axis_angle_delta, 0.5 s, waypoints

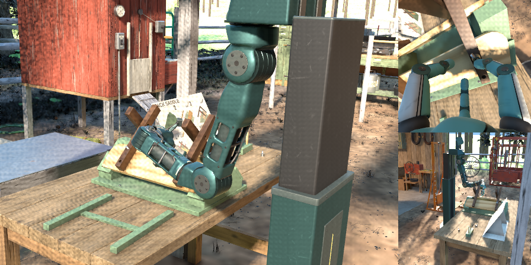R 475 -219 151, 3 -72 -69, -58 55 -60, 45, tips 0 -31 152, 26 15 151, -27 16 152. Base. Camera -495 1001 641, 56 -79 -25, -81 -59 4

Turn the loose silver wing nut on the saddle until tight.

position: 0.3 1.2 -0.3; rotation: 0.97 -0.14 -0.20 1.4; gripper: 5.3; index: 0.9 0.5 0.3; middle: 0.1 0.0 0.0
base: 0.0 0.0 0.0
